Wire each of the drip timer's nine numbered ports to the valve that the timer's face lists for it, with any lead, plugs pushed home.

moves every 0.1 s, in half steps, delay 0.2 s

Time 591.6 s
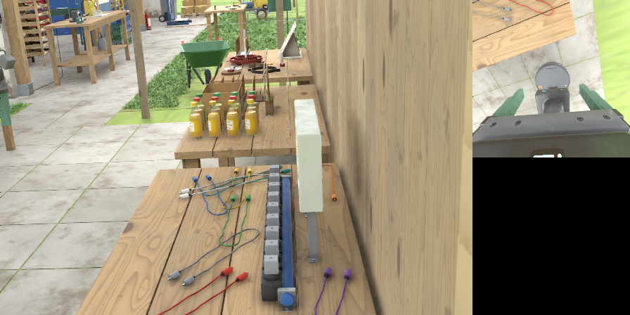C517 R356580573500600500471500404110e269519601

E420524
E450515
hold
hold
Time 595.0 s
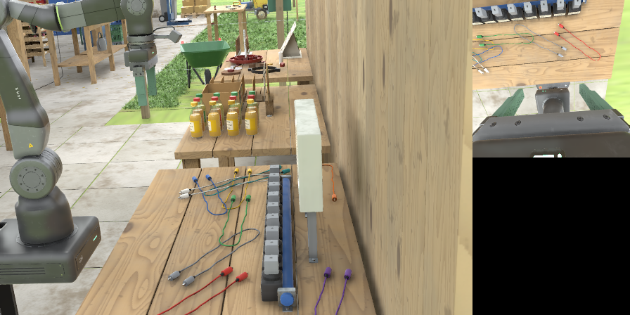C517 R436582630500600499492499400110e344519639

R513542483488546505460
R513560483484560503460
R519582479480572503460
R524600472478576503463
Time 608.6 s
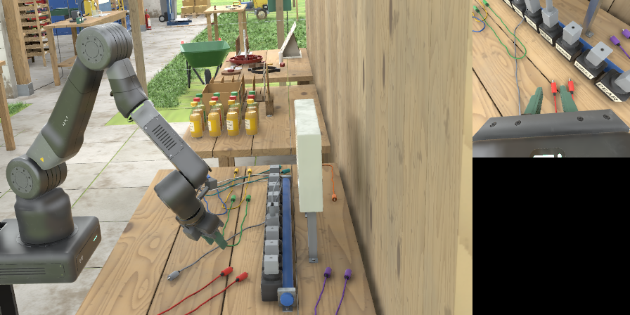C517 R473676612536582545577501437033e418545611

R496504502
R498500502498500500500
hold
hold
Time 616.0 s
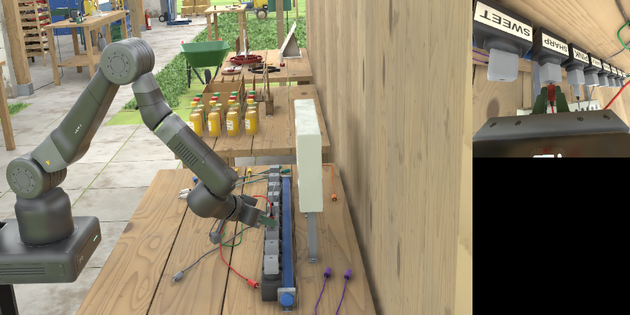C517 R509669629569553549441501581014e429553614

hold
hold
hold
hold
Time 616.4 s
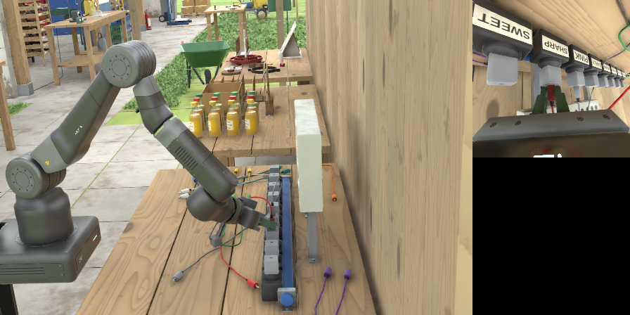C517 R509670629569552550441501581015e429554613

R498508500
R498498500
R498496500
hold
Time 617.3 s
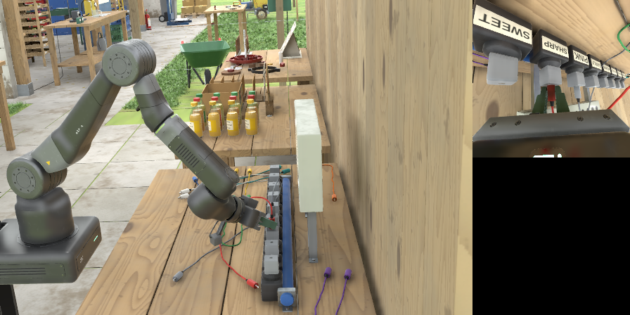C517 R509670629568554549441500581015e429553614

hold
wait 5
R496498502
hold
R498498502
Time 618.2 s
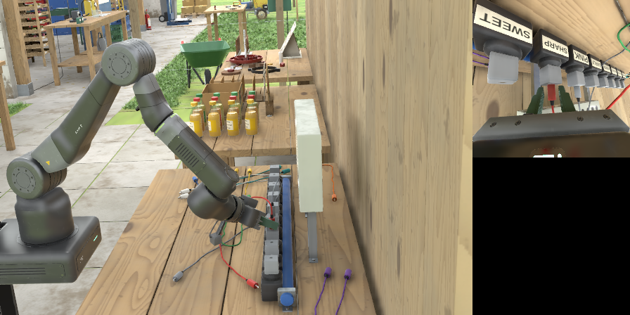C517 R509669629568554549441501581029e428553614

hold
hold
R490492495
R479484487
R460470475498500500500
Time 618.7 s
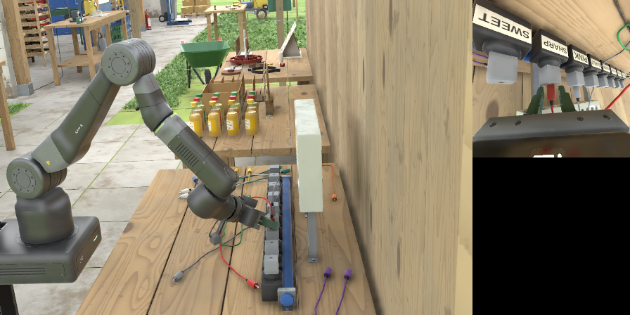C517 R508669629568554549441500581029e428552614

R446464466494498504500
R442472472487494511500
R441492486477490520500
R430508497464486531500
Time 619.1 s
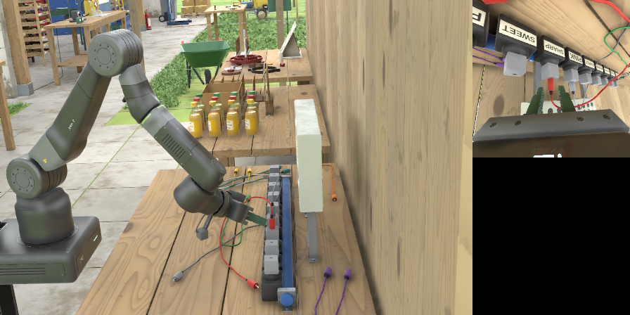C517 R498663622565559548439502580029e419545614

R414518500453482539500
R400520499447482544500
R392520497443480544505
R389518495443480544500
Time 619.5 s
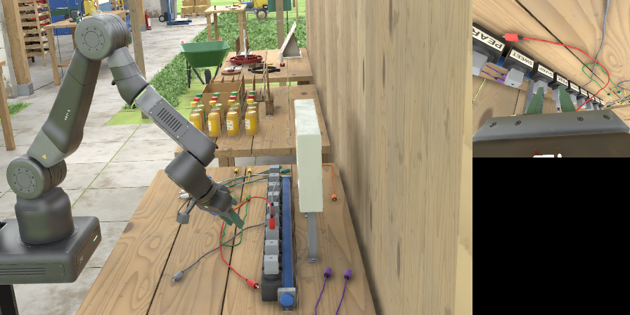C517 R480666621540586531429508570029e411536626

R391516495443480546500
R395512495443480546500
R403510495443480544500
R423508491449480540500
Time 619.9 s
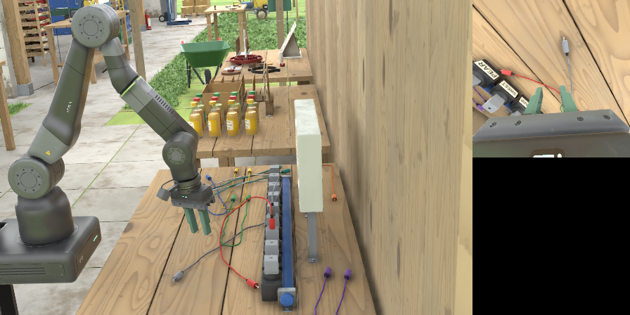C517 R456669620506600495416508554034e407532639

R447512492456484533500
R470530494470490524500
R486546497481494515500
R494542496
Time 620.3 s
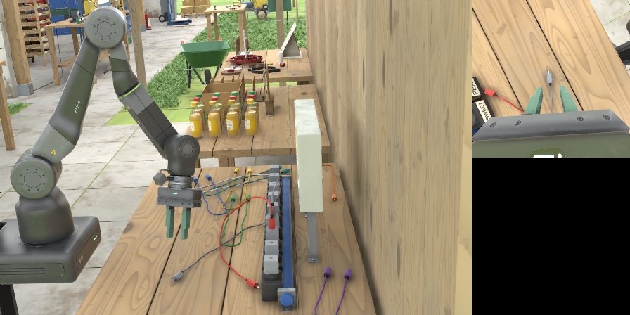C517 R444673619485592464409502542034e414537649

R498528498498498502500
R498512500
R498504500
hold
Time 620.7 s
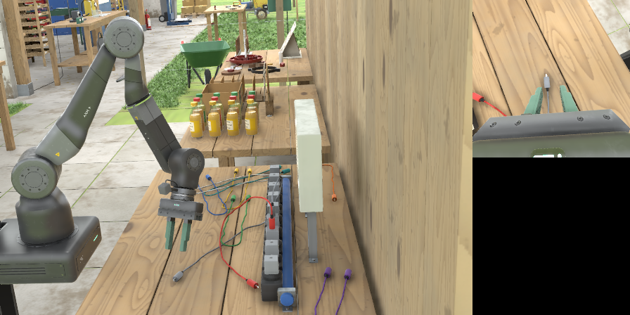C517 R444680618482590460409500541034e421543651

hold
R498498500
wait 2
R498498498
hold
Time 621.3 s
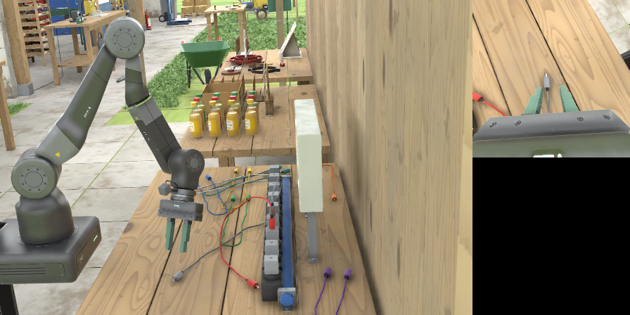C517 R444680618482590460409500541034e421543650

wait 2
R500506496
R499516490
R501534482500498500500
R502546476
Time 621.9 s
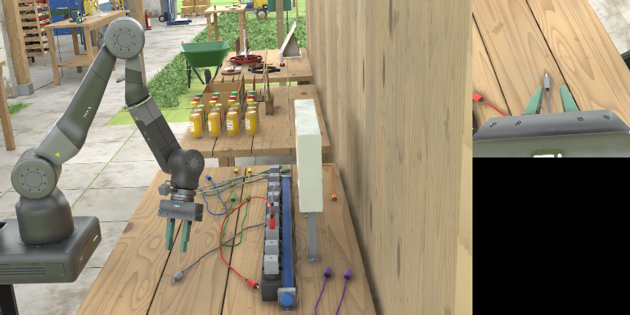C517 R444681618482590460409500541034e423544650

R502548478500498500500
R501540486
R500532494500498498500
R498526498
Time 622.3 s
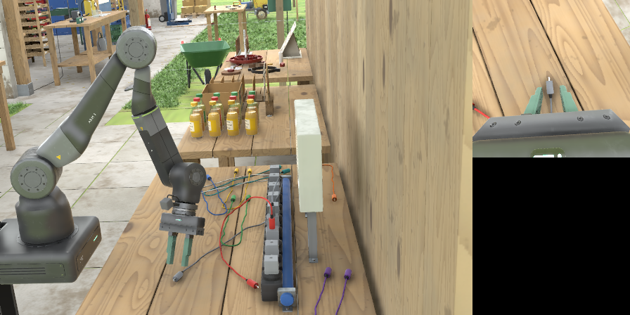C517 R445691613482590460408499539034e431552647

R498516500
R498508500
hold
R498500500
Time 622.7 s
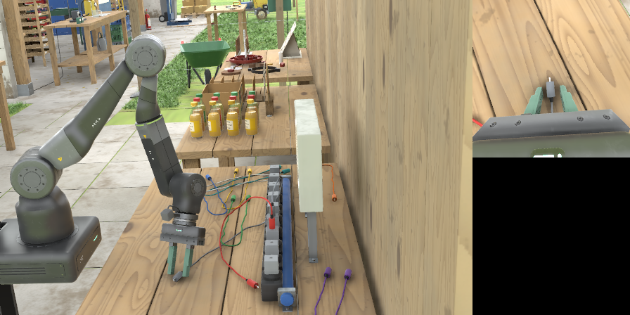C517 R445696613483590459408500539034e434555647

hold
R500500500500500500467
hold
R498498500
hold
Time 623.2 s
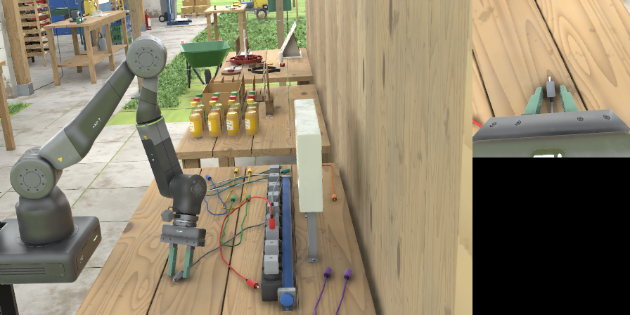C517 R445696613483590459408500539030e434555647

hold
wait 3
R498492500
R498480500
R498454500
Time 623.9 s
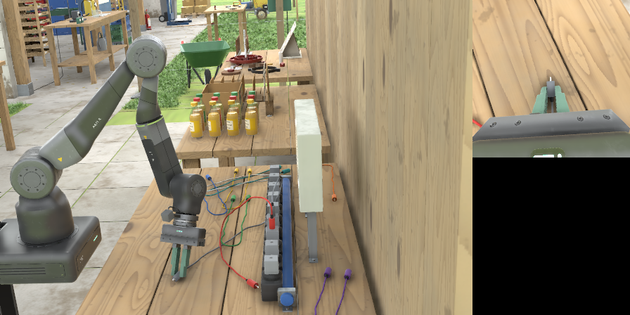C517 R445696613483590459408500539014e434555647

R498430500500498500500
R502412500500492500500
R508404499500484500500
R524402504500468502500
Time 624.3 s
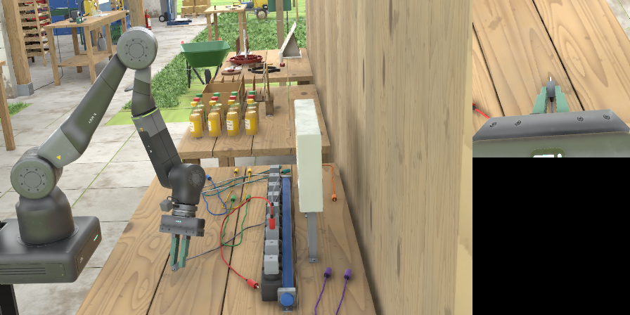C517 R445684613484590459407500537014e423544647

R541402509500450502500
R555402512500438500500
R565402516500432500500
R573412519500430500500
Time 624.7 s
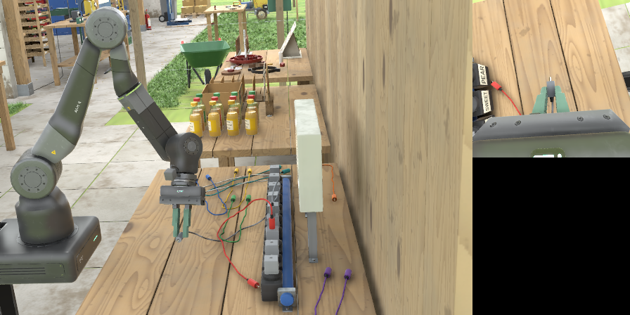C517 R452663614496590457400499509014e404531646

R580426523500430500500
R592436526500430500500
R600444529500430500500
R598450529500430500500
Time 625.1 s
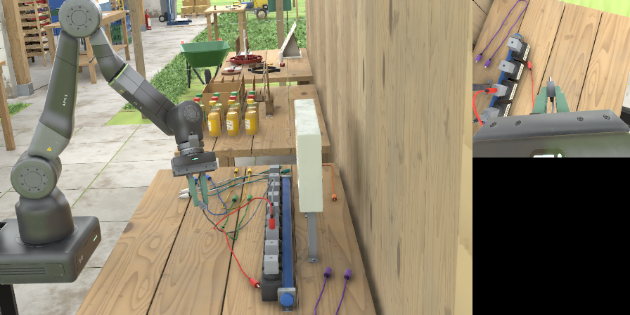C517 R469645619518590461409499458015e394527646

R588458528500428498500
R578478527502428498500
R570502523500430500500
R576532525500436500500
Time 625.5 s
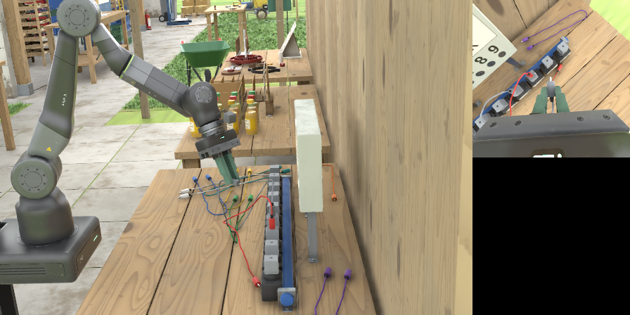C517 R489635625536590476444500417015e396527645

R582552527500442500500
R575558517500458500500
R559550506500474500500
R536534502
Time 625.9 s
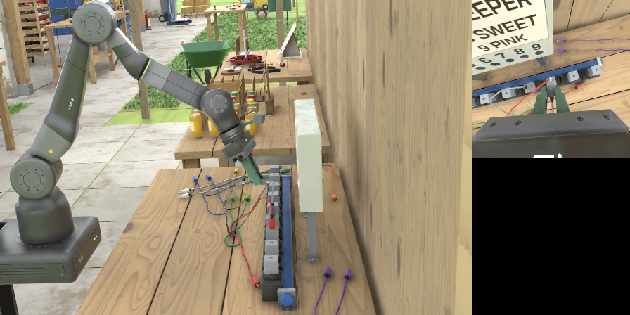C517 R507643631542590494486500401014e411535644

R518520499500496498500
R506508500
hold
hold
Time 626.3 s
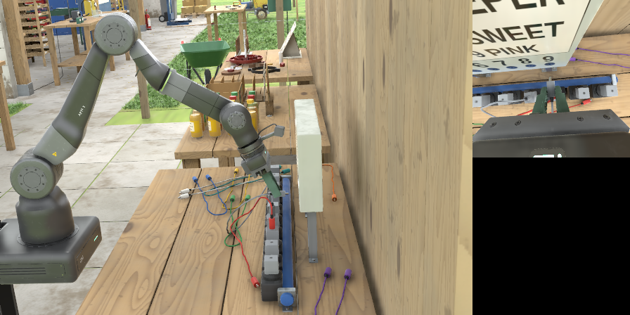C517 R514650631543590497494500400014e418540644

R502498500
R508498499
R514500497
R520498497500500502500
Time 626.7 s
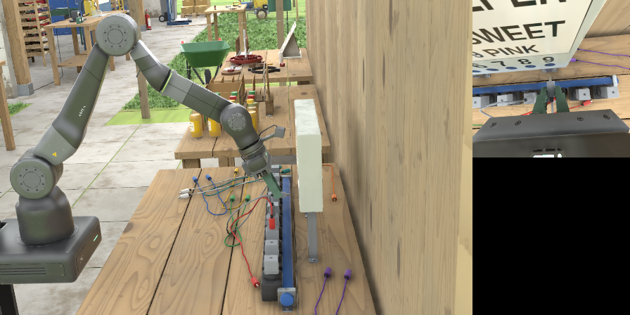C517 R515650631543590497494500400014e418540644

R520498499
R518498499
R518498499
R518498499
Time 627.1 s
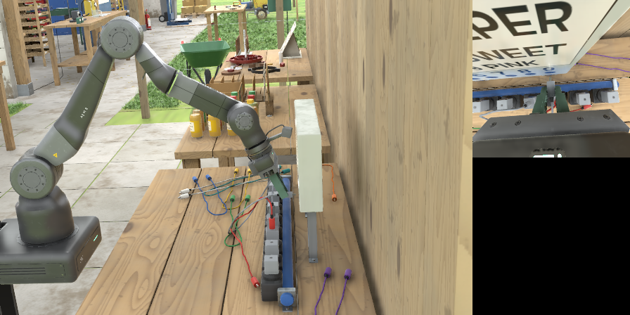C517 R519650631542591497494500400014e421542644

R518498499
R520498499
R522498499
R520498499
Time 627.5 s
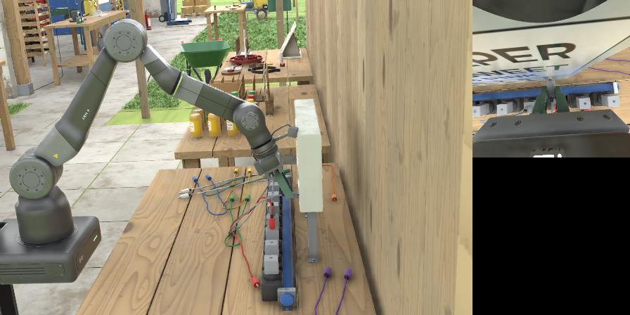C517 R522650630541591497494500400014e424544644

hold
hold
R506498502
R496498502
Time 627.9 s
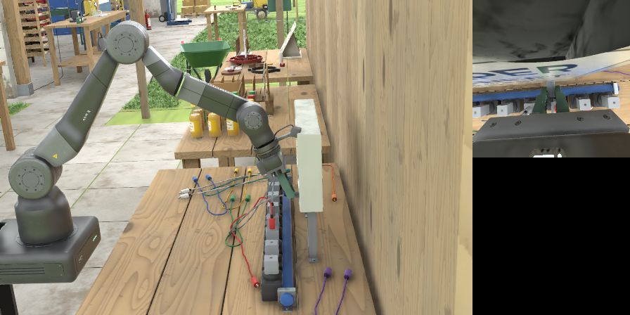C517 R523650630540592497494500400014e424545644

R494498500
hold
hold
hold
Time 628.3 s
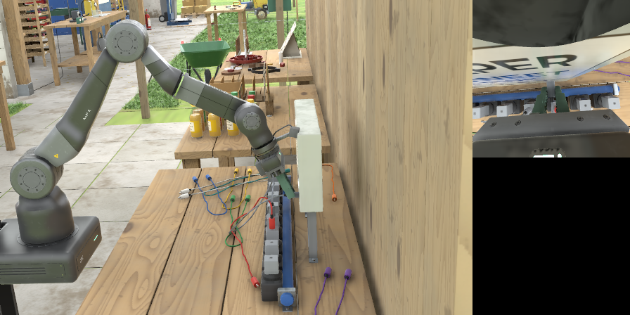C517 R523650630542591497494500400014e423544644

hold
R496496502500500500514
hold
hold
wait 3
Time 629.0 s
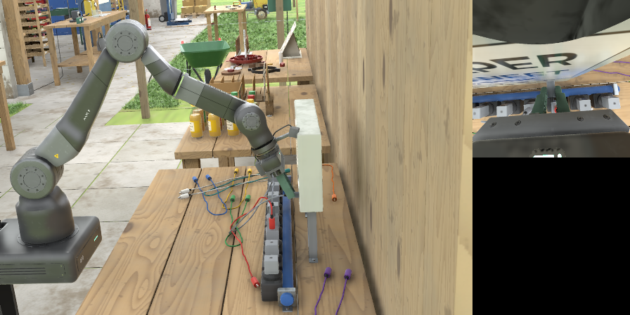C517 R523650631542591497494500400028e423544644

R498500498
hold
hold
hold
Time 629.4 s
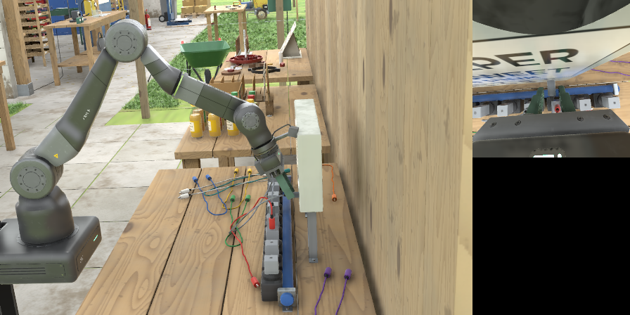C517 R522650630542591497494500400028e423544644

R492486501
R484468501
R472444504
R465430512502496498500
R468436534502488498500
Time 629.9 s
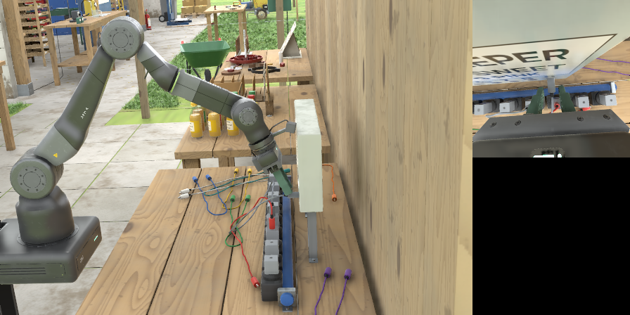C517 R520644631542591497494500400028e418540644

R476454560502480498500
R480462590502470498500
R477464608502464498500
R473474610504462496500
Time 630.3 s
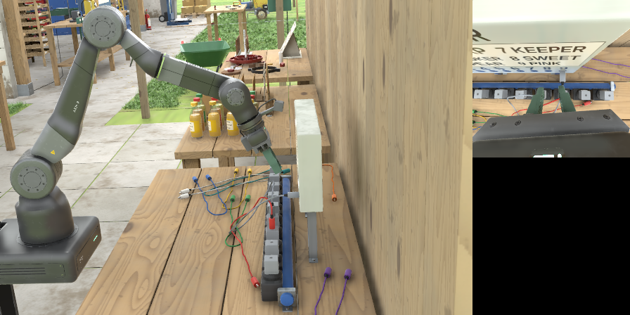C517 R514633643544590505509501400028e408534647

R475490608504460496500
R475508608504460496500
R475524610504460498500
R474532614504460498500
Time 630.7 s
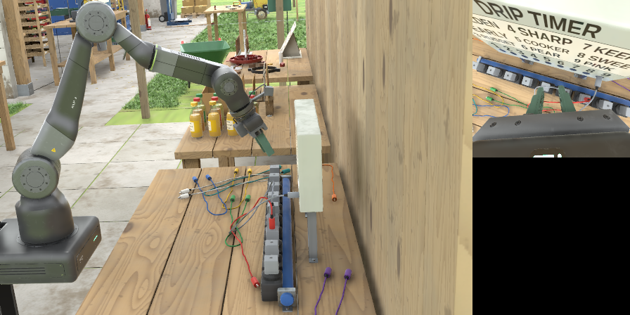C517 R509630668543588519537502407028e404532652

R472534618504460496505
R470534620504460496500
R470536618506460496500
R472540614506460496500
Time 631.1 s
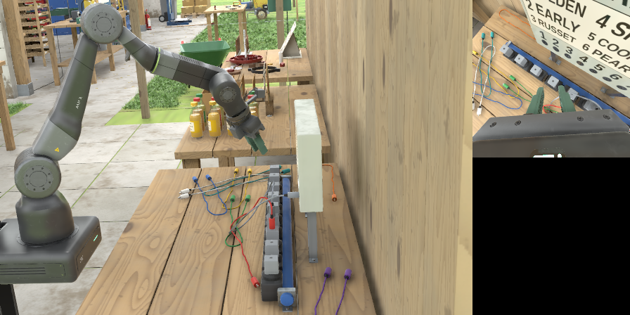C517 R503638693537587533563503423028e406534660

R471550608504460496500
R473562600504460496500
R474572594504460498500
R476578588504462498500
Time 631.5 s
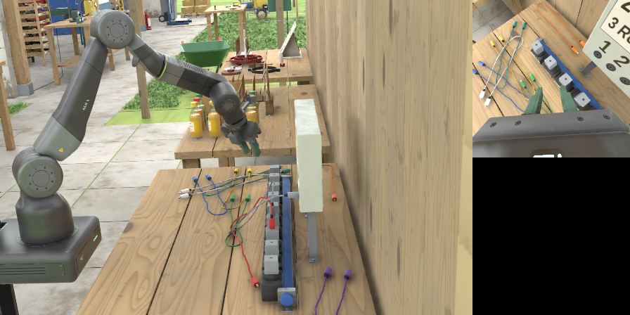C517 R498649718528585546584502445033e412541670

R477576582506462496500
R480564565506464496500
R483552547504466496500
R490552525502476498500
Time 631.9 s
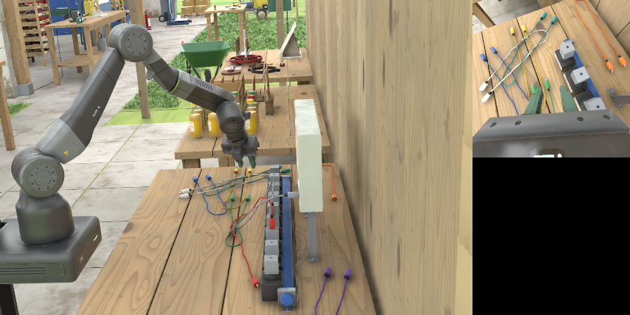C517 R493666736515583554596501471033e420552680

R495554508502486498500
R496546500502492500500
R498530498
R500514496
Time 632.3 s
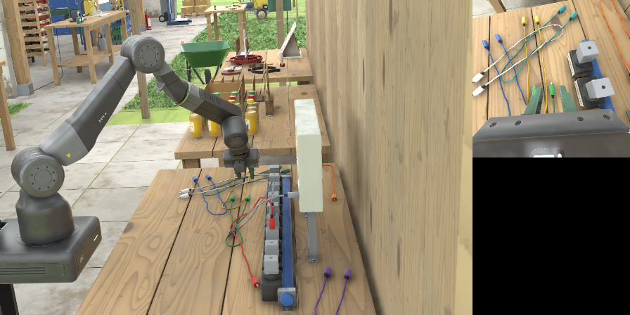C517 R492677740509582557599500484033e426560684

hold
hold
hold
hold
R494500500500500498491
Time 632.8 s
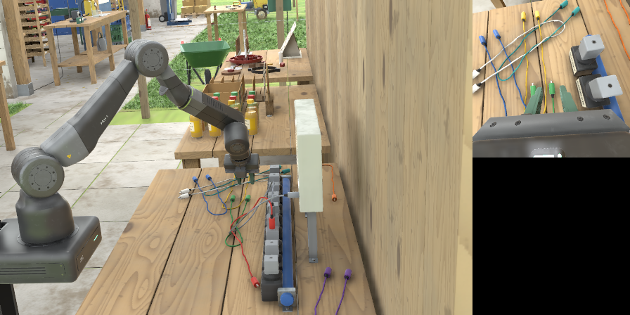C517 R492679739509582557599501484033e427561684

R488506503
R474516508500496500500
R463528513500494500500
R455536515500494500500
R453538515500494500500
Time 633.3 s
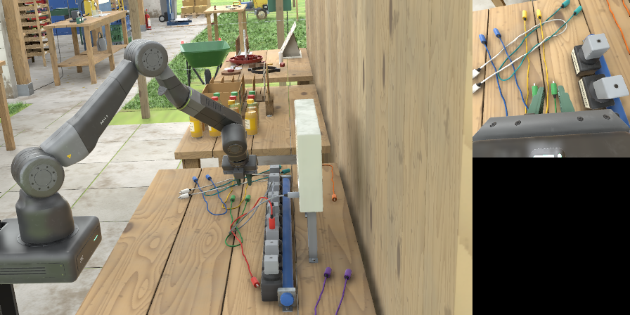C517 R488682741508582557599500486024e427562686

R463536511500494500500
R476530508
R488526503500498500500
R494524498
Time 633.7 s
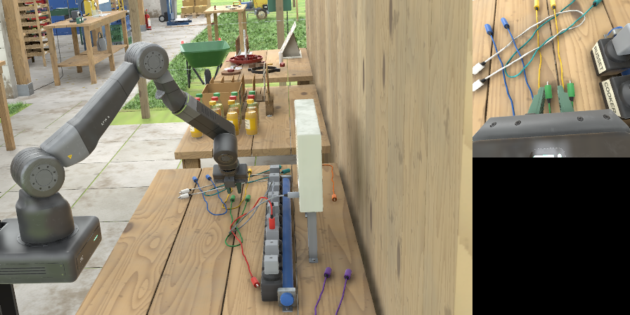C517 R480690744506582557600500490024e427565690

R498516498
R500508498
hold
hold
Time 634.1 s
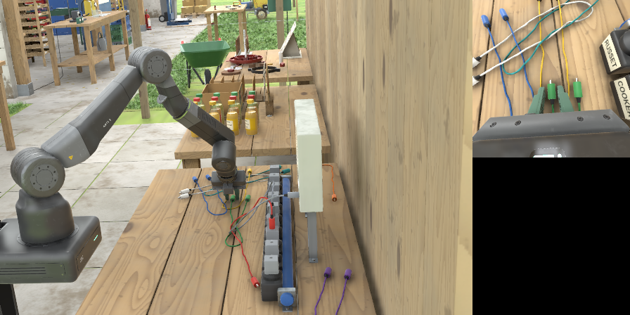C517 R479695744505582557600500491024e429568691

R498500498500500500476
hold
hold
hold
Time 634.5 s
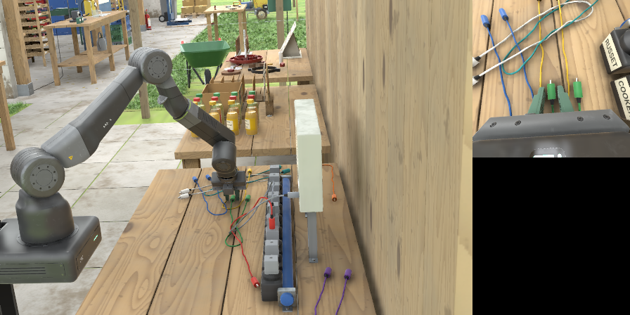C517 R479695744505582557600500491024e429568691

R500500498
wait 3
R500494498
R500482498
R498456498
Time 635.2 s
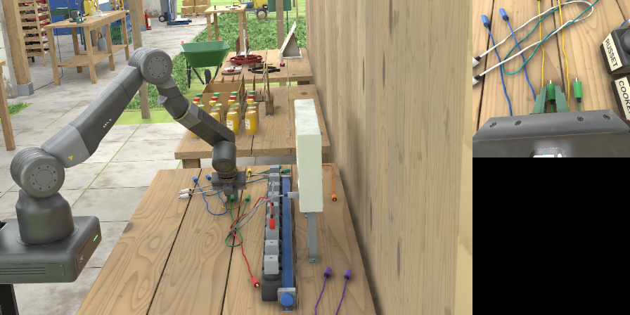C517 R479695744505582557600500491015e429568691

R496430498500502500500
R496414496500506504500
R495410492503514508500
R490416477505530516500
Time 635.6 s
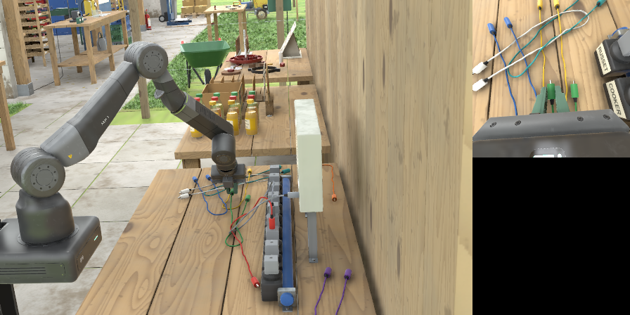C517 R479684744506582557599500489015e423559688

R483422461508544524500
R478424443510556529500
R471422430512562533500
R467420422514564533500
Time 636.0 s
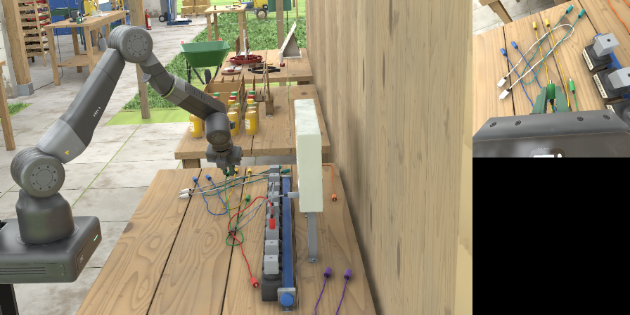C517 R477667738510580559592515464015e414545678

R467420422514564533500
R470424420516564535500
R476430415518564535500
R488442407518564535500
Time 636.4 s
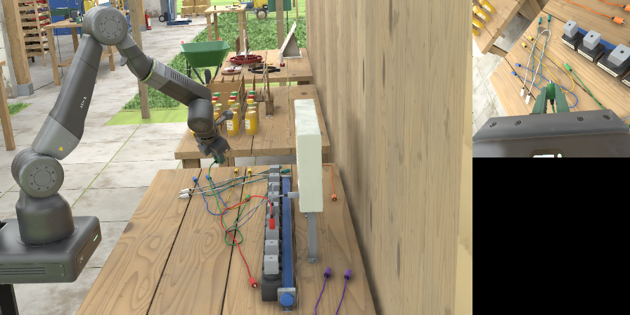C517 R470650721519578560559540430015e399531664

R499456400520564535500
R511470393522562535500
R518476386522562533500
R522480384524562532500
